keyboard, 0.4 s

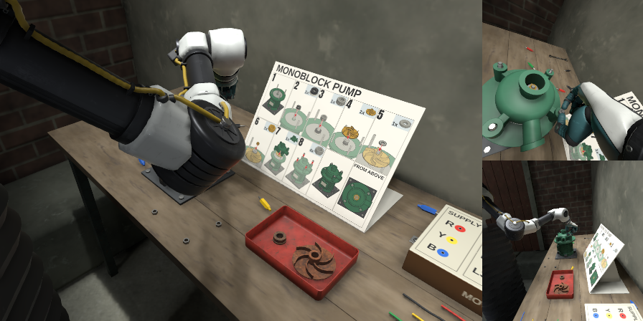R -73 399 795, -9 100 0, -11 -1 99, 2, tips 18 34 105, 18 59 108, 7 44 68, -10 40 60, -21 39 55. Base. Camera 592, -1 57 82, 100 1 0

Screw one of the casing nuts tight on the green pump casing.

> f1 s2 k4 e43 x2 middle 0 1 -4 ring 0 1 -1 little -1 2 -3
